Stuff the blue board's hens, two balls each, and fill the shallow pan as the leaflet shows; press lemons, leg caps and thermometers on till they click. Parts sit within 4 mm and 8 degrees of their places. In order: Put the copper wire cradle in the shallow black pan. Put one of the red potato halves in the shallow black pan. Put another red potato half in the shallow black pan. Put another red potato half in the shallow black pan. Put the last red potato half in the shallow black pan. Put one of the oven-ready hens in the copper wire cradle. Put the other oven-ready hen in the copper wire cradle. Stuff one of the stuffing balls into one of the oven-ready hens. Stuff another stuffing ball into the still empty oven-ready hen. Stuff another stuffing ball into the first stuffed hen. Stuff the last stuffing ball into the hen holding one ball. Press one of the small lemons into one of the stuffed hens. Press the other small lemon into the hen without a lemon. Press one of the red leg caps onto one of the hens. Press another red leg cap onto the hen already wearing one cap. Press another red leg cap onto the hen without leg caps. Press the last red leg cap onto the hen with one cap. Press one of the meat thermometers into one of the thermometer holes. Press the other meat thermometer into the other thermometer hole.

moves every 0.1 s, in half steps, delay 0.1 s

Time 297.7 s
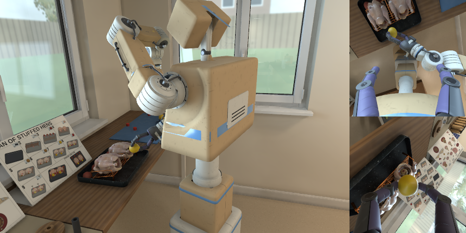C519 R449633516419552473468423445038t500473645i500528646e548597575 L476577519499600504558497581121t500569646i500432647e456499465

L434530548526494503500t500490500i500511500
L422538550527490506500t500493500i500511500
L415544546526488507500t500495500i500511500
L408548538524488511500t500495500i500511500
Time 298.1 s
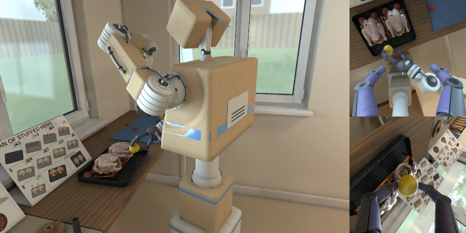C519 R449633516419552473468423445038t500473645i500528646e548596575 L459586530495598521553484583095t500558646i500446647e447505464

L407552526518486512500t500494500i500504500
L408556513516484513500t500493500i500504500
L406560505514484517500t500492500i500503500
L410562493508484518500t500496500i500514499
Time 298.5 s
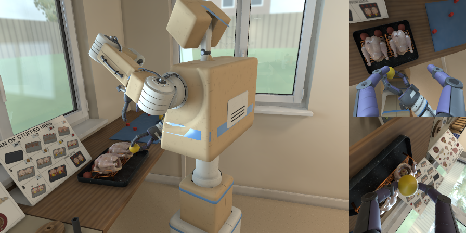C519 R449633516419552473468423445038t500473645i500528646e548597575 L438598535483594531546480587081t500550646i500452647e439514463

L411564483505484519500t500500499i500502500
L413566472503484520500t500499500
L418568463497484521500
L423566453495486522500t500498500
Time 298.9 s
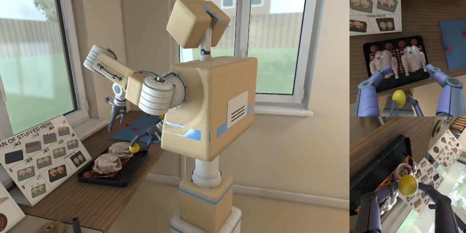C519 R449633516419552474468423445038t500473645i500528646e548597575 L419613530467590528538485591076t500548646i500455647e435523463

L429564447495486522500e481552496
L436560446493488521500e483556497
L446554449490490517500
L459540459492492514500
